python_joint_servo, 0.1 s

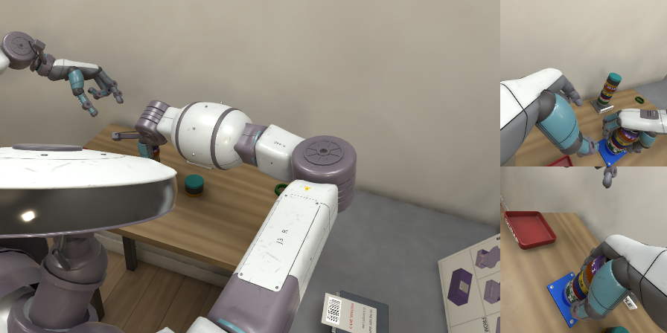R joints 136 -1 -101 93 69 -55 57, 651 363 73, 0 0 -100, 68 73 0, 63, tips 22 16 153, 30 100 155, 6 99 155. L joints -43 85 87 99 128 -55 12, 651 529 217, 3 -71 -70, -100 -3 -1, 50, tips 21 -10 154, 21 -106 155, 8 -54 93. Torso joints 291. Camera 16 -301 792, 71 36 -61, 53 -84 12
right.servo_j([2.372, -0.011, -1.758, 1.628, 1.202, -0.960, 1.002])
right.gripper.move(0.063)
right.move_thumb(0.022, 0.016, 0.153)
right.move_index(0.030, 0.100, 0.155)
right.move_middle(0.006, 0.099, 0.155)
left.servo_j([-0.753, 1.483, 1.519, 1.724, 2.241, -0.963, 0.201])
left.gripper.move(0.050)
left.move_thumb(0.021, -0.010, 0.154)
left.move_index(0.021, -0.106, 0.155)
left.move_middle(0.008, -0.054, 0.093)
torso.move(0.291)

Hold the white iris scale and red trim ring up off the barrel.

right.servo_j([2.367, -0.012, -1.762, 1.624, 1.198, -0.955, 1.002])
right.gripper.move(0.056)
right.move_thumb(0.022, 0.019, 0.153)
right.move_index(0.030, 0.095, 0.155)
right.move_middle(0.006, 0.093, 0.155)
left.servo_j([-0.757, 1.484, 1.514, 1.723, 2.244, -0.958, 0.196])
left.move_middle(0.008, -0.054, 0.092)
torso.move(0.293)
